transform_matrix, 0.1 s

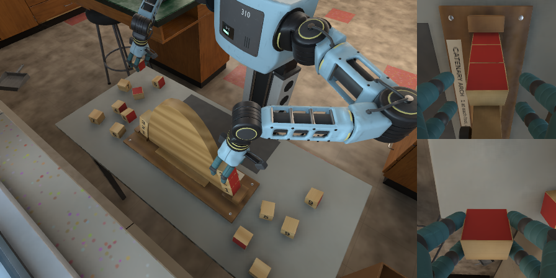R 325 -443 831, 15 -31 -94, 92 40 2, 40, tips 18 -28 131, 19 28 131, -19 28 131, -19 -28 131. L 384 285 911, 5 -15 -99, 97 25 1, 68, tips 18 42 131, 19 -42 131, -19 -42 131, -19 42 131. Base. Camera 648 552 1520, -36 -49 -79, -80 60 -1
right matrix: -0.374 0.915 0.150 0.325 0.862 0.403 -0.306 -0.443 -0.341 0.015 -0.940 0.831; gripper: 0.040; thumb: 0.018 -0.028 0.131; index: 0.019 0.028 0.131; middle: -0.019 0.028 0.131; ring: -0.019 -0.028 0.131
left matrix: -0.246 0.968 0.049 0.384 0.956 0.251 -0.151 0.285 -0.159 0.009 -0.987 0.911; gripper: 0.068; thumb: 0.018 0.042 0.131; index: 0.019 -0.042 0.131; middle: -0.019 -0.042 0.131; ring: -0.019 0.042 0.131
base: 0.000 0.000 0.000

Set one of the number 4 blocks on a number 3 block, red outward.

right matrix: -0.088 0.987 0.132 0.339 0.951 0.123 -0.284 -0.407 -0.297 0.101 -0.950 0.866; gripper: 0.025; thumb: 0.018 -0.019 0.129; index: 0.019 0.014 0.128; middle: -0.019 0.014 0.127; ring: -0.019 -0.015 0.128
left matrix: -0.255 0.966 0.046 0.376 0.951 0.259 -0.170 0.296 -0.176 0.000 -0.984 0.940; thumb: 0.018 0.043 0.131; ring: -0.019 0.043 0.131
